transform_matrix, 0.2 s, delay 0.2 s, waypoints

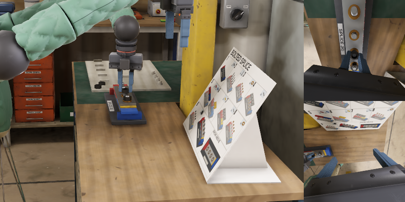R 605 -712 332, 0 0 -100, 0 -100 0, 110. L 555 -344 89, 0 1 -100, 94 -34 0, 23. Camera 164 -1978 581, 27 91 -30, 96 -28 3
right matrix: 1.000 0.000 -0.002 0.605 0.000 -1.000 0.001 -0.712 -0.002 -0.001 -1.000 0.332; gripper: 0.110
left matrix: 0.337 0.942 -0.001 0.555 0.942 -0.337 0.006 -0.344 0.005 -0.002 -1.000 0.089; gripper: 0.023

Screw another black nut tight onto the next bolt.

right matrix: 1.000 -0.004 -0.003 0.604 -0.004 -1.000 0.000 -0.713 -0.003 0.000 -1.000 0.332
left matrix: 0.340 0.940 -0.001 0.555 0.940 -0.340 0.002 -0.345 0.001 -0.001 -1.000 0.086; gripper: 0.001
